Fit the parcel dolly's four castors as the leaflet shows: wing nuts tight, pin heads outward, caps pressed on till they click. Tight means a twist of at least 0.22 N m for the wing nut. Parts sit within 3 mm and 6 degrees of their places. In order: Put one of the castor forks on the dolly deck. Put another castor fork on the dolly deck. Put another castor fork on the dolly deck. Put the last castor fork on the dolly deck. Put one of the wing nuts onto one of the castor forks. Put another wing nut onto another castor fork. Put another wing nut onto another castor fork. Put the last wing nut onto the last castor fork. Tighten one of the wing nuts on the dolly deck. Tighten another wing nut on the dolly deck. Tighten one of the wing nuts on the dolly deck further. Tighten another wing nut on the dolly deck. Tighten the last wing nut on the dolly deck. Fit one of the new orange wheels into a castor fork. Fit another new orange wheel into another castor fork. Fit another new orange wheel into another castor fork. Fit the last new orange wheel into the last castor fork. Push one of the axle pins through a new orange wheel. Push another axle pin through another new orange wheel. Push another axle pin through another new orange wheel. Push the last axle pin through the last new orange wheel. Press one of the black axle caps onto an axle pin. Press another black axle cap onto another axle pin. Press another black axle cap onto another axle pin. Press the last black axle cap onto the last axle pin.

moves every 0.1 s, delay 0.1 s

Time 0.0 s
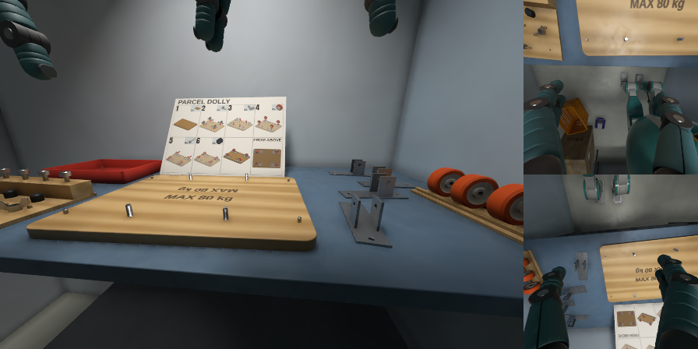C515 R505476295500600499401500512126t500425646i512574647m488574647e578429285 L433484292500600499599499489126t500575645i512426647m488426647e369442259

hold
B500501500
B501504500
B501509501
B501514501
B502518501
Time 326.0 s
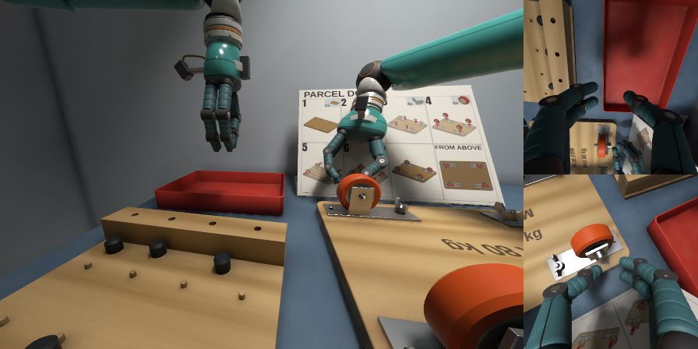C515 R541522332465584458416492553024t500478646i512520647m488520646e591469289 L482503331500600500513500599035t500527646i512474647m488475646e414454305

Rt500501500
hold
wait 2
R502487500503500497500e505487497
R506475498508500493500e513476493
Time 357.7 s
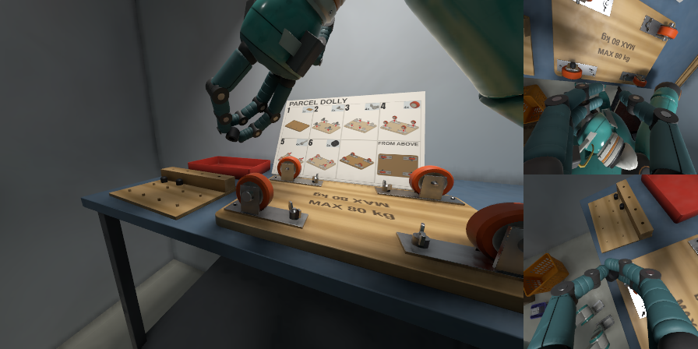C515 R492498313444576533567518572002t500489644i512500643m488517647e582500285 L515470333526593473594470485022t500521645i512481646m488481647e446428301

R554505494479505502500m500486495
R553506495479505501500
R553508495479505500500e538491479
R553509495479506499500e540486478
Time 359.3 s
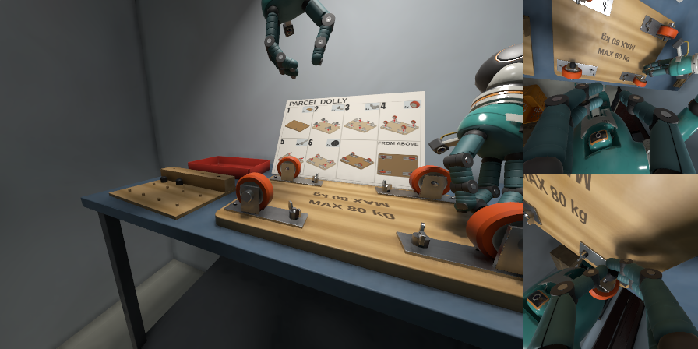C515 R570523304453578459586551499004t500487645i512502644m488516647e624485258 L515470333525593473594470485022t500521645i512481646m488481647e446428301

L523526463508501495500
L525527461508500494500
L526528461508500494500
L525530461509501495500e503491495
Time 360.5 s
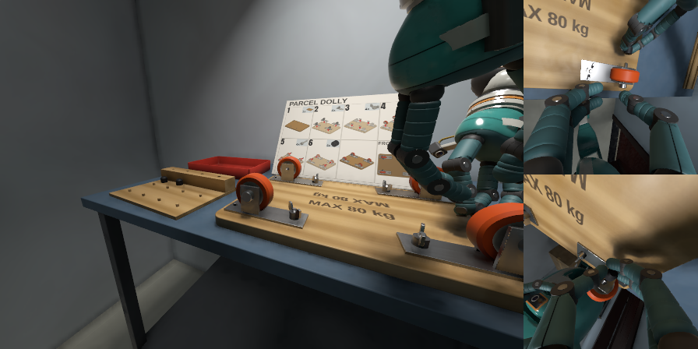C515 R570524303454578458586550499004t500487645i512502644m488516647e623485259 L547509287544590507587461469022t500521645i512481646m488481647e461416291

L512529482506500496500
L507520490504500497500
L503511496
hold
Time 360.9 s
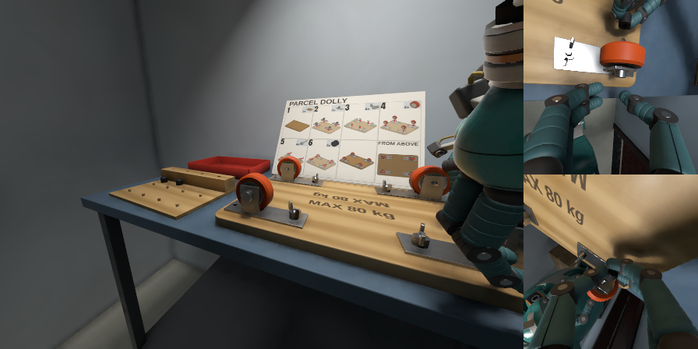C515 R570524303454578458586550499004t500487645i512502644m488516647e623485259 L553523278547587515585460465022t500521645i512481646m488481647e474423291

hold
hold
hold
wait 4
R497500495502498499500 L500502507
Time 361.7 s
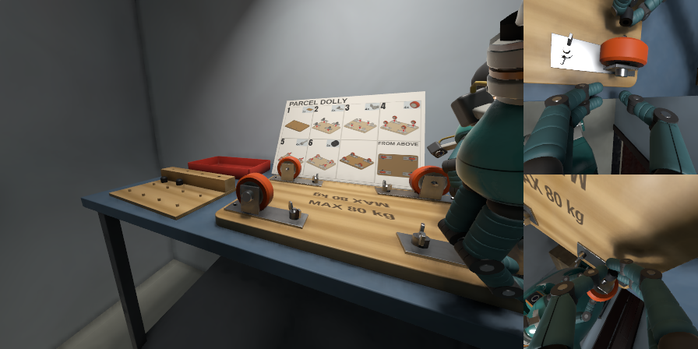C515 R570524303454578458586550499004t500487645i512502644m488516647e623485259 L553523278547587515585460465022t500521645i512481646m488481647e474425291

R495499490504496498500 L500503513
R495499490503497498500 L501503512e499501501
R496499493 L502501508
L502500505501500500500
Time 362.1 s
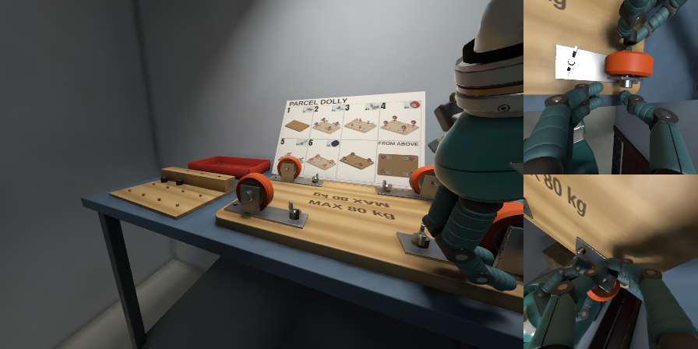C515 R568524300458581460588548504004t500487645i512502644m488516647e625484257 L553524283547587515585460465022t500521645i512481646m488481647e473425292

R500500499
hold
hold
Lt500499501
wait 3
R499500498499501501500
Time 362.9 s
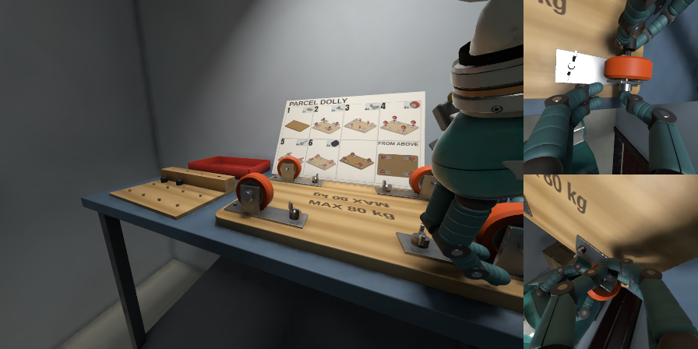C515 R568524299457581460588548504004t500487645i512502644m488516647e625484257 L553524283547587516585460465022t500520646i512481646m488481647e473425292

R497500496497501502500
R497500494 Lt500500499
R496501492
hold
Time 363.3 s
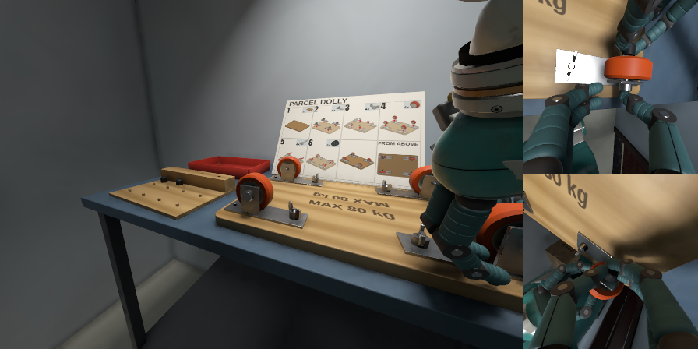C515 R567524297456579458587550502004t500487645i512502644m488516647e625485256 L553524283547587516585460465022t500520646i512481646m488481647e473425292

hold
Rt500505498i500499500m500491496
Rt500507498i500498500m500490496
Rt500508497i500497499m500489495
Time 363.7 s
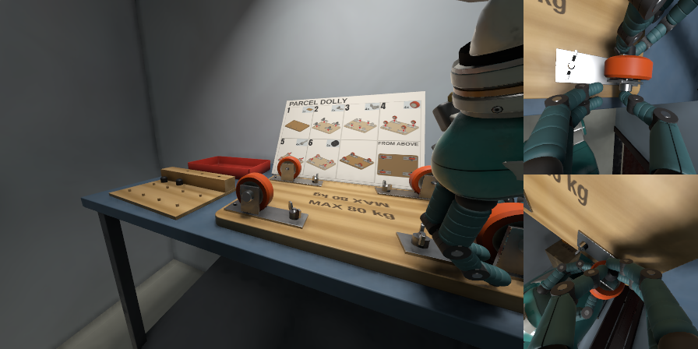C515 R566524297456579458587550502004t500488645i512501644m488516647e626485255 L553524283547587516585460465022t500520645i512481646m488481647e473425292

Rt500509496m500488495
Rt500509496i500497498m500486495
Rt500509496 Lt500499500
Rt500507497i500498499m500489496
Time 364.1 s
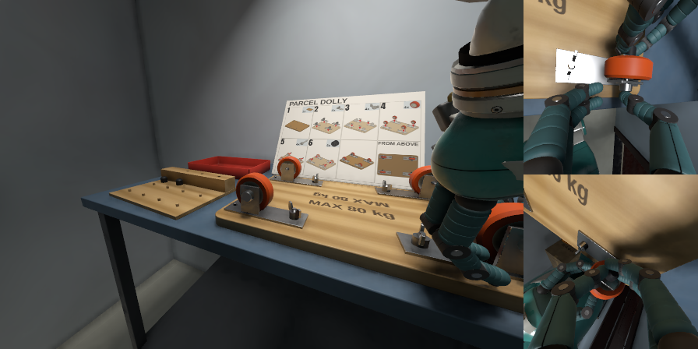C515 R566524297456579458587550502001t500489645i512499643m488516647e626485255 L553524283547587516585460465022t500520645i512481646m488481647e473425292

Rt500502499i500499500m500496499
Rt500499500i500501501m500501500 L500500501
Rt500498500i500503501m500502500
Rt500497500i500504500m500503500
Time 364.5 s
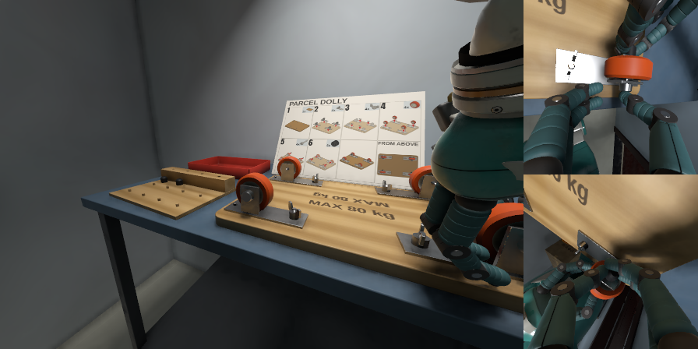C515 R566524297456579458587550502004t500488645i512500644m488518647e626485255 L553524283547587516585460465022t500520645i512481646m488481647e473425292

R500500499t500496500i500506500m500504500
Rt500492501i500515502m500505500
Rt500490501i500515502m500502499
Rt500489501i500512502m500498499
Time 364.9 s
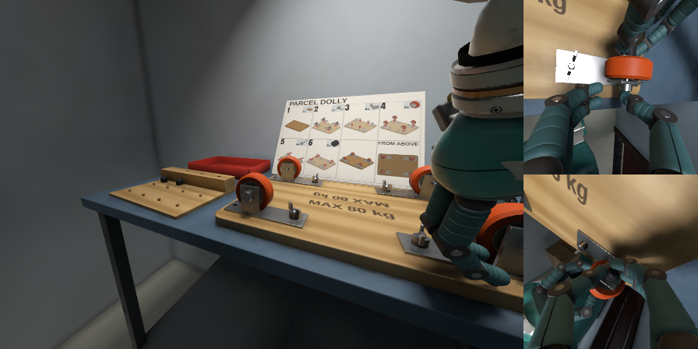C515 R566524297456579458587550502013t500485644i512509645m488522647e626485255 L553524283547587516585460465022t500520645i512481646m488481647e473425292

Rt500489502
R498500499500500500500t500490503i500503501m500497500 Lt500499501
Rt500496502
R500500500 Lt500499500
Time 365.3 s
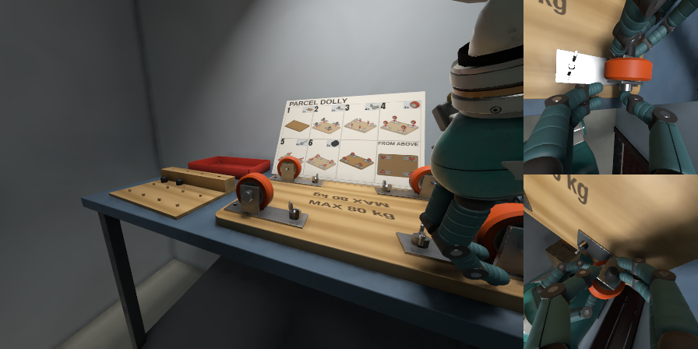C515 R566524296456579458587550502026t500475646i512518646m488520646e626485255 L553524283547587516585460465022t500520646i512481646m488481647e473425292

Rt500501500
Rt500502500
hold
R501500501499501499500t500503500
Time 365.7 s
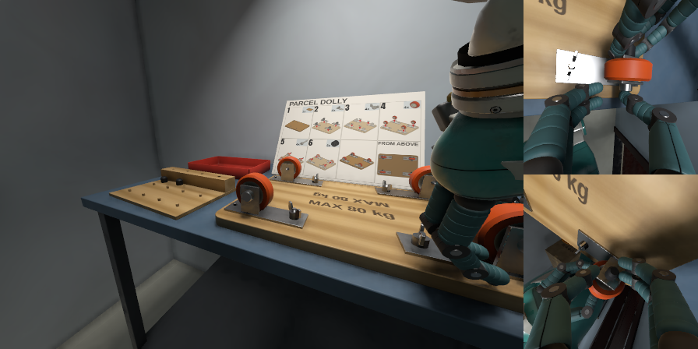C515 R566523296456579458587550502025t500476646i512518647m488519647e626485255 L553524283547587516585460465022t500520646i512481646m488481647e473425292

R506500507497505497500t500503500
R511501512494510495500t500503499
R513502507491516492500
R513503499490519490500 Lt500500499
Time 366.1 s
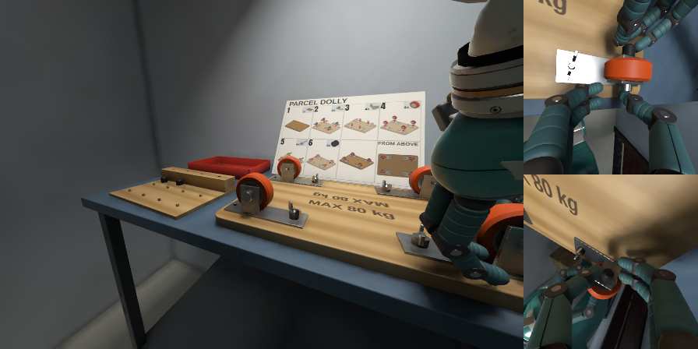C515 R569524300455579458589544489022t500479646i512518647m488519647e625484256 L553524283547587516585460465022t500520646i512481646m488481647e473425292

R510503493491517491500
R506502491493513493500
R502501492496507496500 L501500502
R499501493t500501500 L502500505
